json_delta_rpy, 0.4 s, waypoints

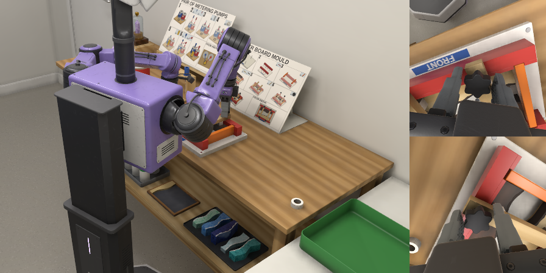R 541 -82 91, 0 0 -100, -93 -38 0, 44. L 405 103 91, 0 0 -100, 74 67 0, 44. Base. Camera -906 -912 958, 72 46 -51, 56 -83 4

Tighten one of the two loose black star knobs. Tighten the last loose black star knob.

{"right": {"position": {"x": 0.0, "y": -1.0, "z": 0.8}, "rotation": {"roll": 0.0, "pitch": 0.0, "yaw": 63.6}}, "left": {"position": {"x": -0.4, "y": -0.4, "z": 0.6}, "rotation": {"roll": 0.2, "pitch": -0.1, "yaw": 63.7}}}
